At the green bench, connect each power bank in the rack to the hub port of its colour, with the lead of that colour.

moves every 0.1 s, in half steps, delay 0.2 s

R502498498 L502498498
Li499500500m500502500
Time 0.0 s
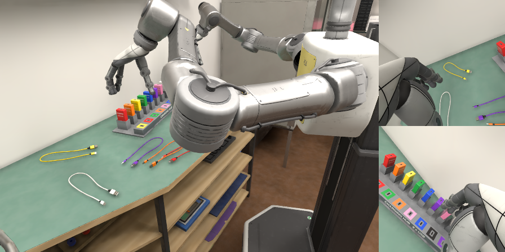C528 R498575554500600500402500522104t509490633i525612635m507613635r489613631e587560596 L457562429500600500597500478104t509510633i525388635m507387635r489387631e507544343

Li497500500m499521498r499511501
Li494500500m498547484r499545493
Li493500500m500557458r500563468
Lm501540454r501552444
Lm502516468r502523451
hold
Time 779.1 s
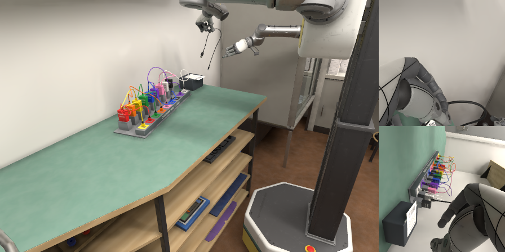C528 R555590646418545534457490410011t515531634i517569635m507547580r489543571e690554628 L527547618538583542575499434000t519454623i520443625m507452567r489453560e507498492

R423478452501500492500 L418466497t504468480e504470497
R416474445499500492500 L411472488502500502500t504468480e499484492
R414474443501502492500 L407478477t504469480e496488487
R413474441501502492500 L406486469t504469480
R414474443499502492500 L410488468502500500500t504468480
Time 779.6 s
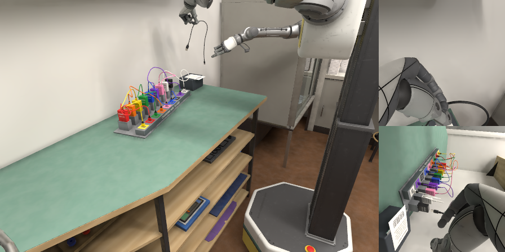C528 R535585635422552535456493411011t515531634i517569635m507547580r489543571e674554634 L505537619539582542574500433000t519454623i520443625m507452567r489453560e508489491

R414476443499502492500 L419490473t504468480
R414476445501502492500e389530480 L429490475t504468480
R414474445501502492500e387520478 L440492477t504468480
R416474443501500492500e387508478 L452494481t504468480
R418476445499500492500 L465494483t504468480
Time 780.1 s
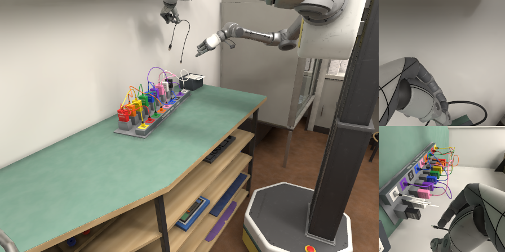C528 R511579620427558536453497412011t515531634i517569635m507547580r489543571e646566630 L481535612539581543574500432000t519454623i520443625m507452567r489453560e506490487

R427478451499502492500 L476494488t504468480
R441482461501502494500 L486494490t504468480
R461486472 Lt504468479
R477490482500500498500 L501498496t504468479
R492494489 Lt504468479
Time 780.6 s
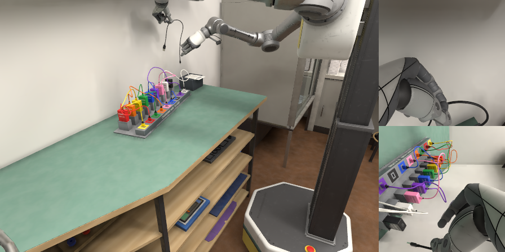C528 R490575608432564537452500412011t515531634i517569635m507547580r489543571e619566624 L473534610539582543574500433000t519454623i520443625m507452567r489453560e506492487

Lt504468480
Lt504468480
Lt504468479
Lt504468479
L503496495t504468479
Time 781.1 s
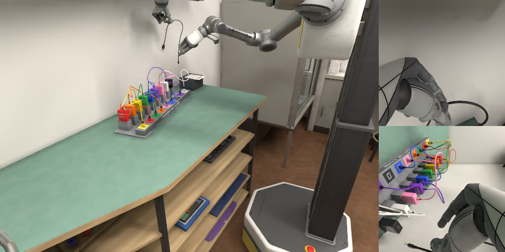C528 R489574607433564536452500412011t515531634i517569635m507547580r489543571e615565623 L473534610539582543574500433000t519454623i520443625m507452567r489453560e506492488

R502498500 L505496495t504468480
L505496495t504468480
Lt504468479
Lt504468479
Lt504468479
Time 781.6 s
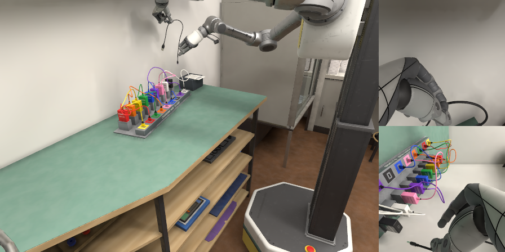C528 R489574607433564536452500412011t515531634i517569635m507547580r489543571e615565623 L473534610539582543574500433000t519454623i520443625m507452567r489453560e506492487

Lt504468480
Lt504468480
Lt504468479
Lt504468479
Lt504468479
Lt504468480
R502504500500496502500 Lt504468480
R503512506501492504500 Lt504468479
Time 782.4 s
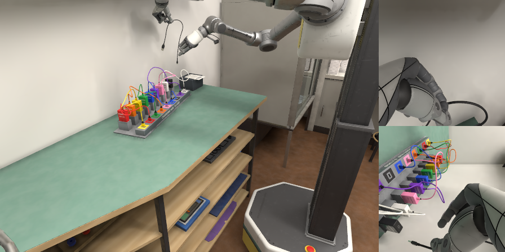C528 R489574607433564536452500412011t515531634i517569635m507547580r489543571e615565623 L473534610539582543574500433000t519454623i520443625m507452567r489453560e506492487

R504524513499486508500 Lt504468479
R503536520498480512500 Lt504468479
R498538523498482512500 Lt504468480
R489530520500486510500 Lt504468480
R480524513501492506500 Lt504468479
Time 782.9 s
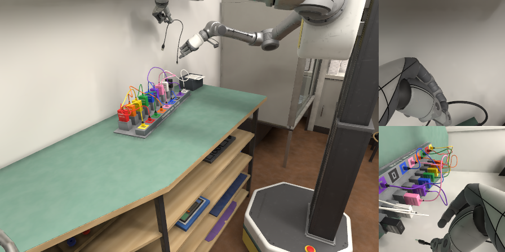C528 R489580610426560529462497408011t515531634i517569635m507547580r489543571e620564626 L473534610539582543574500433000t519454623i520443625m507452567r489453560e506492487

R473516507 Lt504468479
R476510502 Lt504468479
R484506501 Lt504468480
R494500499 Lt504468480
R500498498 Lt504468479
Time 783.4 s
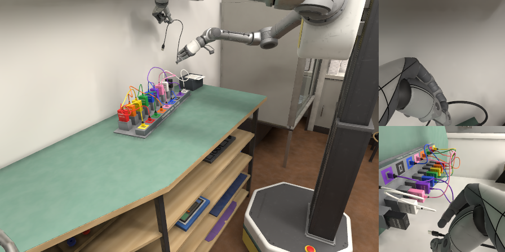C528 R483586614421557524468495405011t515531634i517569635m507547580r489543571e617562626 L473534610539582543574500433000t519454623i520443625m507452567r489453560e506492487

Lt504468479
Lt504468479
Lt504468480
R504496497500500498500 Lt504468480
R506494497499498496500 Lt504468479
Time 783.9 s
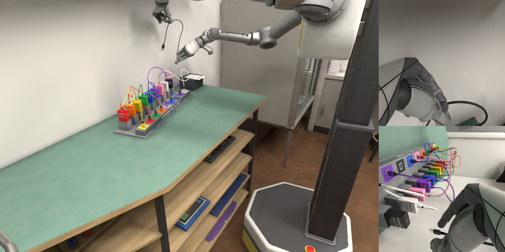C528 R482587614421557524468495405011t515531634i517569635m507547580r489543571e615562626 L473534610539582543574500433000t519454623i520443625m507452567r489453560e506492487

R503494495499498496500t501504500i500496500 Lt504468479
Rt501505500i500495500 Lt504468479
R501498496t501505500i500495500 Lt504468480
Rt501504500i501495500 Lt504468480
Rt501504500i501495500 Lt504468479
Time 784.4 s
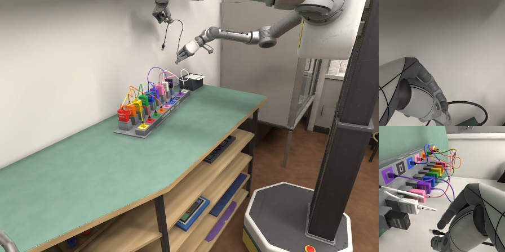C528 R482586614422559523469495405005t516535634i517565636m507548580r489543571e615560626 L473534610539582543574500433000t519454623i520443625m507452567r489453560e506492487

Rt501504500i501495500 Lt504468479
Rt500504500i500495500 Lt504468479
Rt500504500i500495500 Lt504468480
Rt500508497i501491496 Lt504468480
Rt502522491i504477489m500500497r500500497 Lt504468479
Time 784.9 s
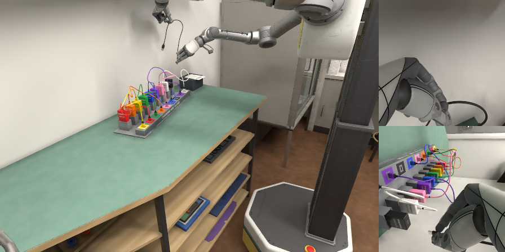C528 R482586614422559523469495405000t517540635i517560636m507548580r489543571e615561626 L473534610539582543574500433000t519454623i520443625m507452567r489453560e506492487

Rt504535482i507466480 Lt504468479
Rt505537480i507466479m500500497r500500497 Lt504468479
R500500498500500498500t504536481i506465479m500500497r500500497 L501500496t504468480
R495504497499502494500t504536481m500500497r500500497 L499506494t504468480
R487512496498502488500t504536481m500500497r500501497 L495514495t504468479
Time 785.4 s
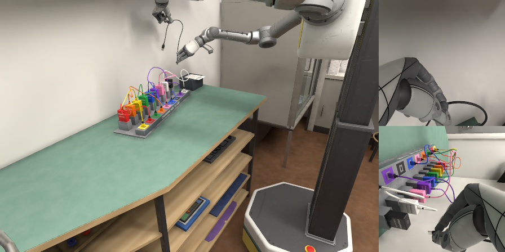C528 R482586614422559523469495405000t517542634i518557635m507548576r489544568e615561626 L473534610539582543574500433000t519454623i520443625m507452567r489453560e506492487

R479520497495502483500t504536481m500500497r500501497 L489522494t504468479
R471528499494504479500t504536481m500500497r500501497 L483530493t504468479
R465532498494504475500t504536481m500500497r500501497 L481536493t504468480
R467532495493504473500t504536481m500500497 L480536491t504468480e507528517
R468528491496504474500t504536481m500500497r500501498 L482534487t504468479
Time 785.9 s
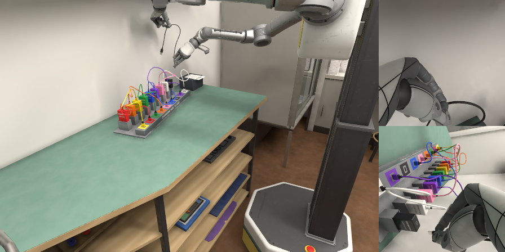C528 R477593615433571522466496406000t517542634i518557635m507548571r489545563e607558624 L470540609539582543574500433000t519454623i520443625m507452567r489453560e506496488

R473524486496504478500t504536481m500501498r500501499 L485526482t504468479
R476518480497504482500t504536481r500501499 L484520478t504468479
R480514477498502486500t504536481 L486516476t504468480
R484510478498502490500t504536481 L490512475t504468480
R489506482499502494500t504536481 L494506479t504468479
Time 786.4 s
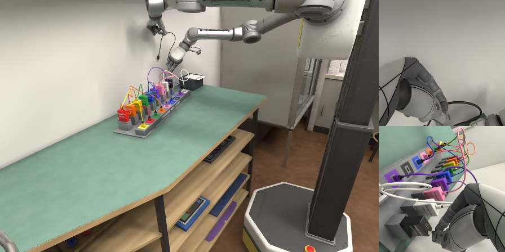C528 R469601612449584519463499407000t517542634i518557635m507549568r489546560e589551616 L464549606539582543574500433000t519454623i520443625m507452567r489453560e506501489

R493502485499500496500t504536481 L497502484t504468479
R499498492500500498500t504536481 L501500492t504468479
Rt505537481i508464479 L503498495t504468480
R504498497t505537481 Lt504468480
Rt505537481i508463478 Lt504468479
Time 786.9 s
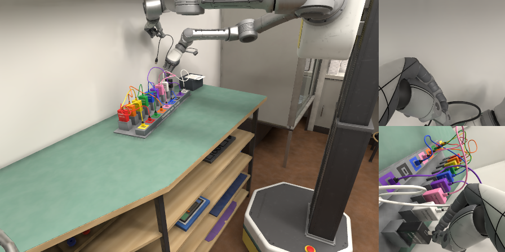C528 R466604608454587519462500407000t517542634i518557635m507549568r489547560e583548611 L461551603539582543574500433000t519454623i520443625m507452567r489453560e505503486

Rt505536481 Lt504468479
Rt505536481 Lt504468479
Rt505536481 Lt504468480
R504496497t505536481 L506498497t504468480
Rt505536481 Lt504468479
